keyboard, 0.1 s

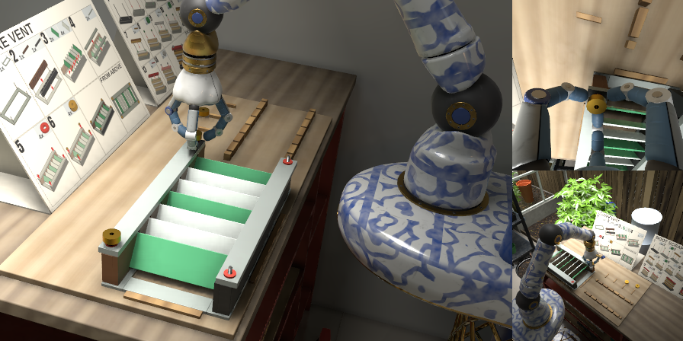R -58 624 1140, 0 100 0, 82 0 -57, 31, tips 0 -23 132, 21 12 133, -20 12 133. Camera 707, 5 51 86, 100 -9 0

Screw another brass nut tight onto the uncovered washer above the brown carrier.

> q3 x1
